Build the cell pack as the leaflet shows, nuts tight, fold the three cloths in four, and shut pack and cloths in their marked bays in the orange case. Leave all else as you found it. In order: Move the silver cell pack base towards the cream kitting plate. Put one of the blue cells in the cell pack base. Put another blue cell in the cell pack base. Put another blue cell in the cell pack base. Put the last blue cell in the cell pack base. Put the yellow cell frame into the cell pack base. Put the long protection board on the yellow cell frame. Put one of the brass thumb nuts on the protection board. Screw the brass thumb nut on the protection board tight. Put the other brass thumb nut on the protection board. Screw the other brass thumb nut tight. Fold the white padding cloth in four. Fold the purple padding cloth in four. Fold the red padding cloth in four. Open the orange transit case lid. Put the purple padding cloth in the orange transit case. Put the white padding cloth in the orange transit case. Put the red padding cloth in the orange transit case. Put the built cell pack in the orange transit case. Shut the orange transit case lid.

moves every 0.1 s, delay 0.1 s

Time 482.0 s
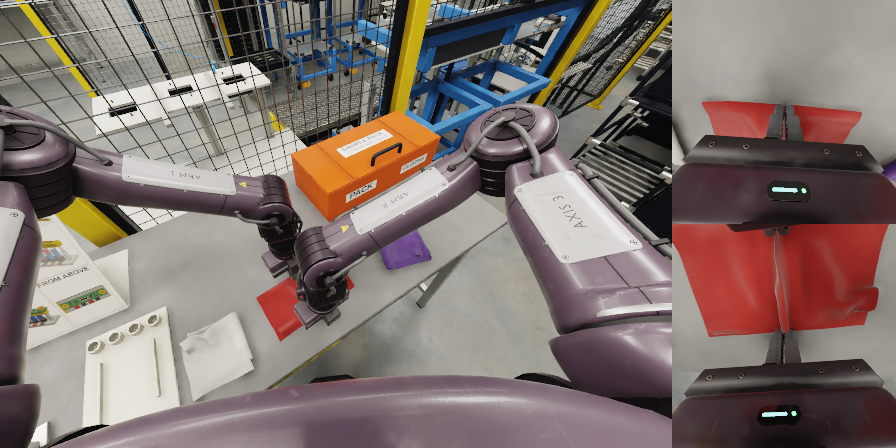C553 R494657299493599508580500560003e558551316 L476656325503600496580500560004e420542300 E494553

R500495500 L501496498
R500491500 L501492498
R500488499500501500500e499492500 L500488498500501500500
R500486499e500490500 L500485498
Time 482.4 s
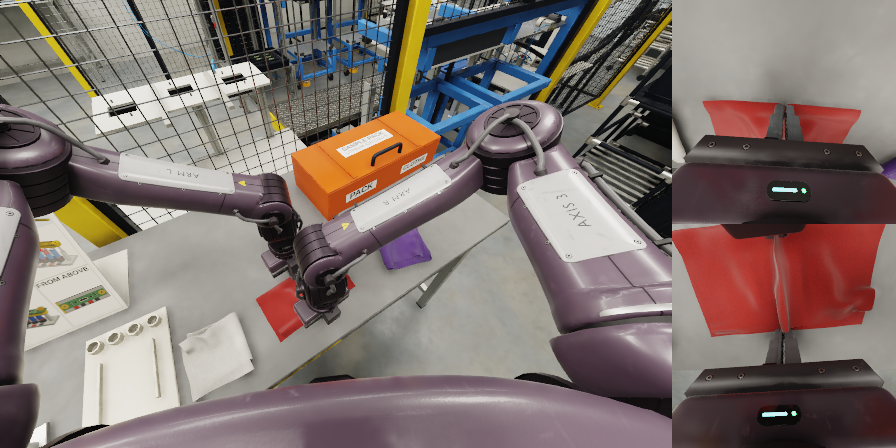C553 R494655299494599508580500560003e558549316 L476655324503600496580500560003e420541299 E494553

R500484499e501488499 L500483499
R501482499e505489499 L500482499
R501479499 L501479498
R500477500 L501476499
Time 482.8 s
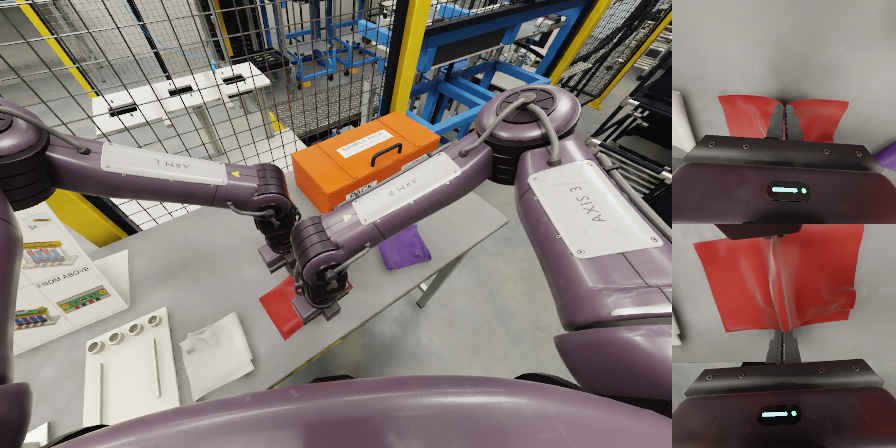C553 R494648299494599508580500559003e559544316 L476648324503600496581500559003e418537298 E494553

R500478499 L501478499
R500478499 L500478499
R501478499 L500478499
R501477500 L500477499
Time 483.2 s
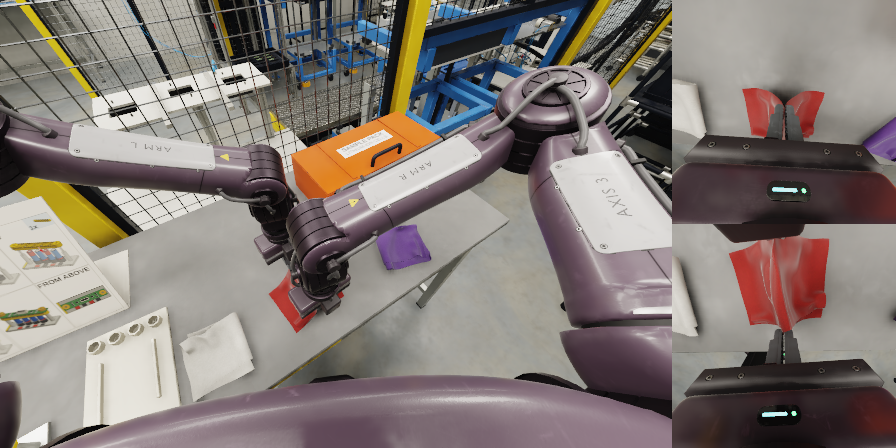C553 R494637300494599508580500559003e562538315 L476637324503600496581500559003e416531296 E494553

R500478499e502485496 L501477499
R500478499 L501478499e501486495
R500480499 L501480499
R501483499 L501482499
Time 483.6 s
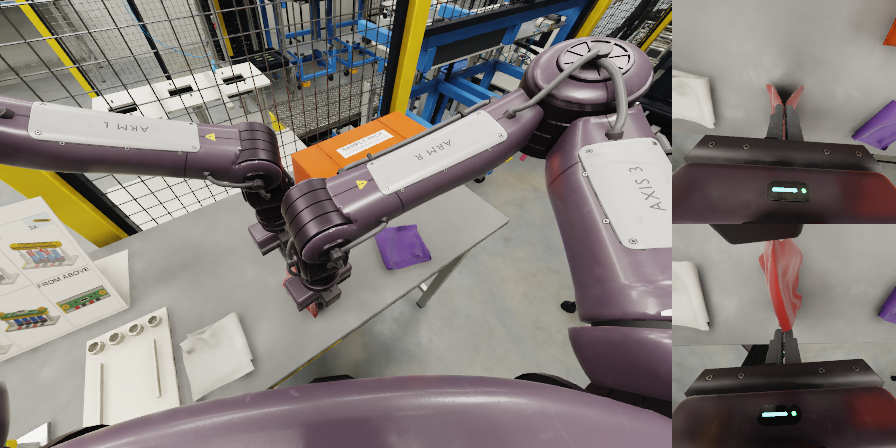C553 R494628300494599508581500559003e563533313 L476628324503600496581500559003e415526294 E494553

R501488499 L501487499
R500492499 L500492499
R500496499
L500499499
